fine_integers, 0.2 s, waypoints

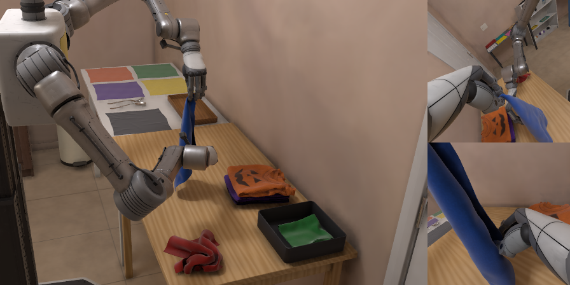R 535 39 912, -30 73 -62, 93 37 0, 0, tips 18 47 132, 24 60 134, 7 60 134, -11 57 131. L 525 49 1148, 1 -9 -100, -9 99 -9, 0, tips 18 -48 132, 25 -60 135, 6 -59 135, -11 -55 131. Base. Camera 204 -1481 1747, 23 87 -44, 97 -24 4
53473,3891,91171,-12944,-19162,-6281,0,1815,4680,13157,2421,5966,13421,677,5962,13351,-1132,5736,13118,52484,4855,114796,-1412,31286,-1343,0,1821,-4756,13228,2508,-5959,13510,566,-5861,13456,-1147,-5505,13115,0,0,0

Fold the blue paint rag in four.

53650,3886,91068,-12940,-19164,-6287,0,1817,5889,12656,2282,5131,13105,665,5729,13267,-1135,5816,13119,52708,4865,114714,-1410,31307,-1345,0,1914,-6121,12643,2296,-4976,13115,641,-5534,13330,-1148,-5534,13115,-1719,1,0
